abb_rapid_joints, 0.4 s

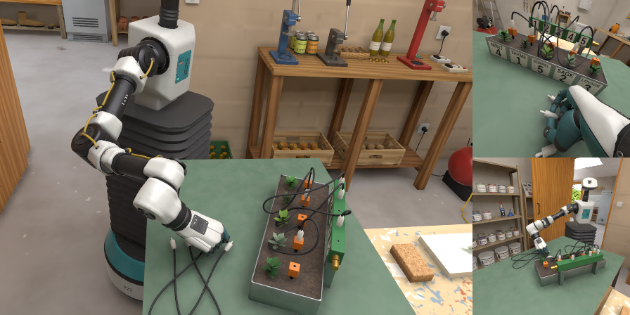R joints 28 62 79 90 -76 -15, 496 -505 9, -7 37 -93, 98 21 1, 0, tips 18 35 105, 20 57 107, 7 44 64, -10 41 58, -22 41 52. Torso joints 250. Base. Camera 787 -1110 701, -32 78 -54, 90 43 9
MoveAbsJ [27.6,62.4,78.7,90.3,-76.1,-14.6], vmax, fine, tool0;
g_MoveTo 0.3;
Set_thumb [17.6,34.8,105.5];
Set_index [19.7,56.7,107.4];
Set_middle [6.7,43.6,63.9];
Set_ring [-9.7,40.7,57.6];
Set_little [-21.6,41.2,52.0];
Set_torso [250.1];
Set_base [0.0,0.0,0.0];

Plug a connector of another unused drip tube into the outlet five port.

MoveAbsJ [36.3,60.7,81.3,78.9,-76.6,-16.1], vmax, fine, tool0;
g_MoveTo 0.0;
Set_thumb [18.8,43.0,101.6];
Set_index [20.6,47.6,102.4];
Set_middle [6.7,44.4,62.7];
Set_ring [-9.7,42.1,56.2];
Set_little [-21.8,41.7,50.6];
Set_base [0.0,-0.1,0.0];
